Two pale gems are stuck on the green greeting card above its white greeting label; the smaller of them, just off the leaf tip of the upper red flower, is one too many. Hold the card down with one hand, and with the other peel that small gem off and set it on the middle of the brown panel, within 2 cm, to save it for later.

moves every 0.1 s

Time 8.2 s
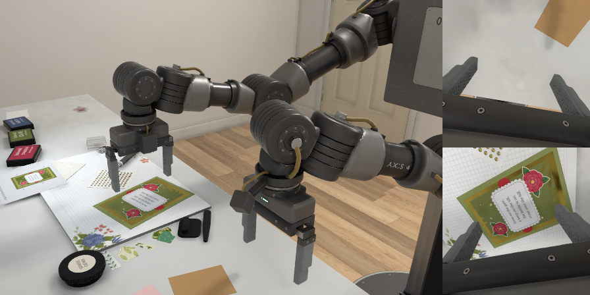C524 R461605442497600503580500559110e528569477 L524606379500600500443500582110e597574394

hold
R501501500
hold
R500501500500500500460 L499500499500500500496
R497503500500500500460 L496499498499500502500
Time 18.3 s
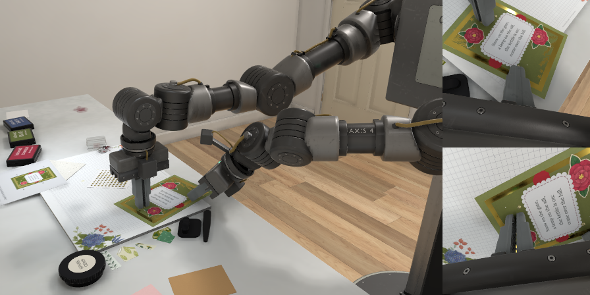C524 R461617436497600503580500560004e528564475 L487615443434569530542501591000e591563400

R498518499501491499500
R498518499501489500500
R498518499501488500500
R499518500501489500500
R499518500501491499500
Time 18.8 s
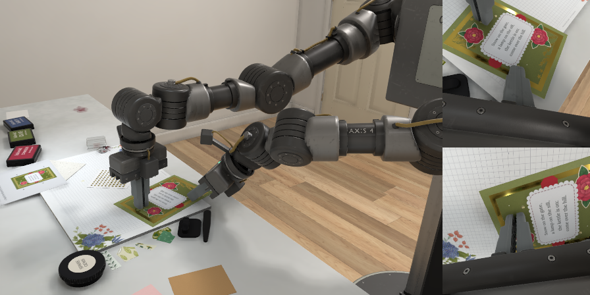C524 R461617436497600503569500573004e527563475 L487615442434569530542501591000e591563401

R499518500501493499500
hold
hold
R500514501
R500511501
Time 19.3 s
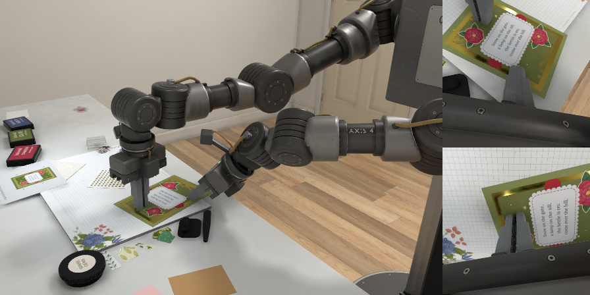C524 R461617435497600503564500577004e527563475 L487615442434569530542501591000e591563401

R500508501
R500505501
R500502501
R500500501
R500497501
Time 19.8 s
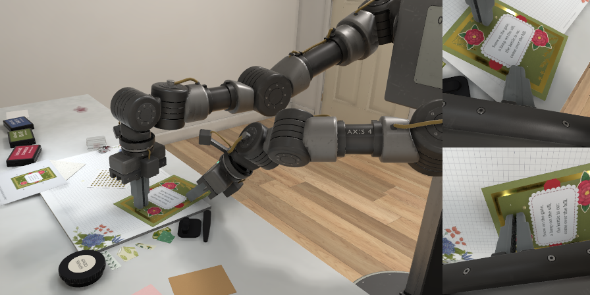C524 R461617436497600503564499577004e528564475 L486615442434569530542500591000e591563400

R499494500
R499490499
R499488499
R499486500
R499485500
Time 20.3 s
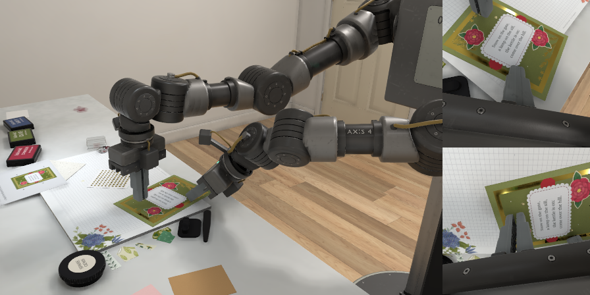C524 R461611436497600503564499577004e527563475 L486615442434569530542500591000e591562400

R499485500
R500485499
R499487500
R499489500
R499492500
